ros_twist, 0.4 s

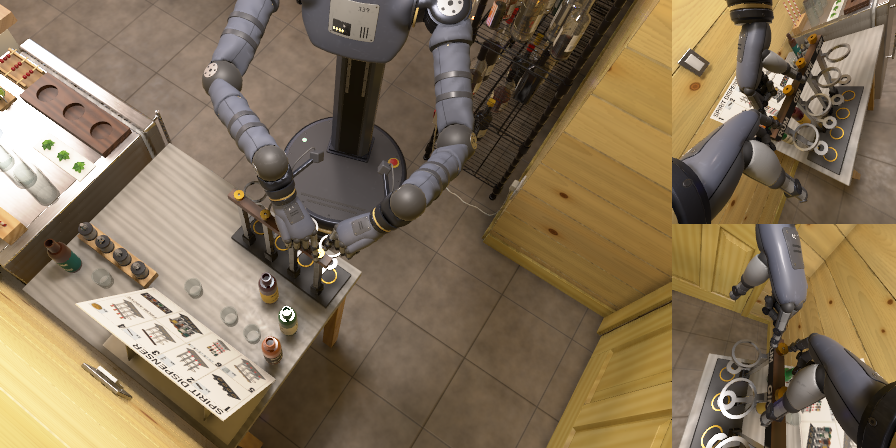R 681 37 287, 0 0 -100, 69 73 0, 73, tips 15 -12 123, 14 107 123, 6 43 74, -10 40 66, -21 39 60. L 664 143 287, 0 0 -100, -48 88 0, 71, tips 15 12 123, 16 -103 125, 6 -44 74, -10 -40 66, -21 -39 60. Base. Camera 1161 193 1463, -41 -7 -91, -26 96 4

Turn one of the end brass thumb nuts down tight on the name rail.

right_twist: {linear: {x: -0.050, y: -0.008, z: 0.000}, angular: {x: 0.00, y: 0.00, z: 0.00}}
right_gripper: {position: 0.072}
right_thumb: {thumb_x: 0.000, thumb_y: 0.000, thumb_z: 0.000}
right_index: {index_x: 0.000, index_y: 0.000, index_z: 0.000}
right_middle: {middle_x: 0.000, middle_y: 0.000, middle_z: 0.000}
right_ring: {ring_x: 0.000, ring_y: 0.000, ring_z: 0.000}
right_little: {little_x: 0.000, little_y: 0.000, little_z: 0.000}
left_twist: {linear: {x: 0.051, y: 0.007, z: -0.001}, angular: {x: 0.00, y: 0.00, z: 0.00}}
left_gripper: {position: 0.072}
left_thumb: {thumb_x: 0.000, thumb_y: 0.000, thumb_z: 0.000}
left_index: {index_x: -0.001, index_y: -0.006, index_z: -0.003}
left_middle: {middle_x: 0.000, middle_y: 0.000, middle_z: 0.000}
left_ring: {ring_x: 0.000, ring_y: 0.000, ring_z: 0.000}
left_little: {little_x: 0.000, little_y: 0.000, little_z: 0.000}
cmd_vel: {linear: {x: 0.000, y: 0.000}, angular: {z: -0.002}}
